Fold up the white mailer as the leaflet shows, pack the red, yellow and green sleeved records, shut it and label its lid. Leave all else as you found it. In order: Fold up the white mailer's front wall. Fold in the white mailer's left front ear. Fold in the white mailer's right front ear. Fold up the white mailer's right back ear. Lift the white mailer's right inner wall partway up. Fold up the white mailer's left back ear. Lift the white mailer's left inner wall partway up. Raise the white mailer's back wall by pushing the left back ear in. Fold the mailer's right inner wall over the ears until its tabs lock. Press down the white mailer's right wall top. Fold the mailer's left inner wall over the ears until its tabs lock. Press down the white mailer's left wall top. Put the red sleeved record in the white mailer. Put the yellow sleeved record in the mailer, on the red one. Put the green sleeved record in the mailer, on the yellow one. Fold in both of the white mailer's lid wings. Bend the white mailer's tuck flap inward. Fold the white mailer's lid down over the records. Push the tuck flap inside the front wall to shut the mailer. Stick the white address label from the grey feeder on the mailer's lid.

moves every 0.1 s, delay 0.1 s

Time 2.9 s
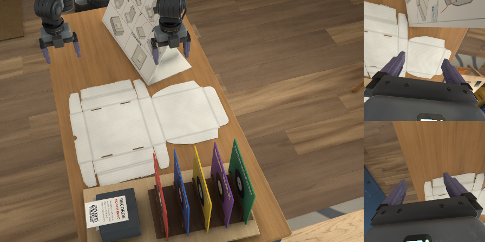C553 R397768520500600500595500530094e356716591 L492754506500600500595500530094e499718594

hold
R500497500 L500497500
R500491500e500491500 L500491500e500491500
R500483500e501482500 L500482500e500482500
R500476500e499478499 L500476500e500478500
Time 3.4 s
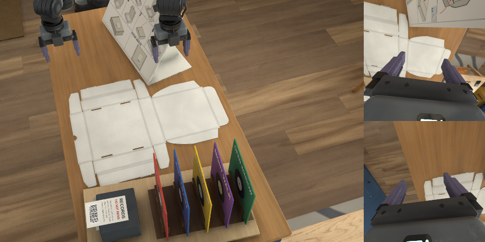C553 R396765520500600500595500530094e355714591 L492751506500600500595500530094e499716594

R500475500e496478498 L500476500e500479499
R500477500e498479499 L500478500e500479499
R500479500e500479499 L500479500e500479500
R500483500e503480502 L500482500e500479501
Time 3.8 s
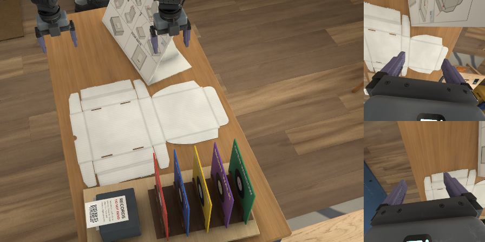C553 R397755520500600500595500530094e354704590 L492740506500600500595500530094e499707594

R500490500e507485504 L500490500e500483501
hold
hold
hold
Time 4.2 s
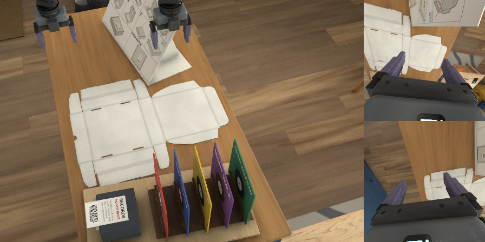C553 R397751520500600500595500530094e356698591 L492737506500600500595500530094e499700594

hold
hold
L500499500 B502498502
B507491509
B515482520
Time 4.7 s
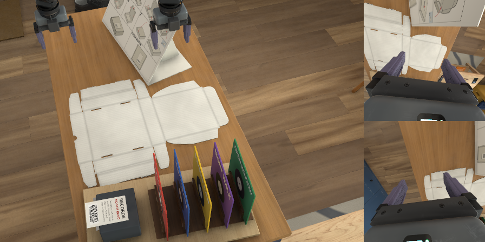C553 R397751520500600500595500530094e355698591 L492737506500600500595500530094e499700594

B523472530
B530465538
B535459545
B539455550
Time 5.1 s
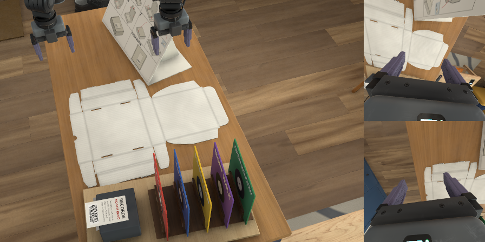C553 R397751505500600500592500538094e350698571 L493737498500600500592500538094e492700587

B541452553
B542452553
B541453551
B537457548
